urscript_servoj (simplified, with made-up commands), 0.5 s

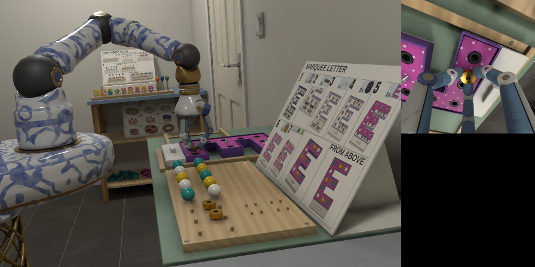R joints -46 67 -79 122 75 70 142, 438 -79 30, 0 1 -100, -84 55 0, 19, tips 0 -18 146, 16 8 146, -15 9 146. Torso joints 516. Base. Camera -128 -1035 304, 51 83 -21, 84 -54 -7
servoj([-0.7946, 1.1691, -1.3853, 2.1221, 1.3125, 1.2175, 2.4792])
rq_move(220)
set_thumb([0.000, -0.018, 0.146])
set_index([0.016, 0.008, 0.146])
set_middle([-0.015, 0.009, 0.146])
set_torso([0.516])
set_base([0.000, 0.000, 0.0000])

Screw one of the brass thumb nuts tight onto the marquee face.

servoj([-0.7805, 1.0950, -1.3393, 2.1190, 1.2534, 1.1486, 1.9521])
rq_move(205)
set_thumb([0.000, -0.023, 0.146])
set_index([0.021, 0.011, 0.146])
set_middle([-0.020, 0.012, 0.146])
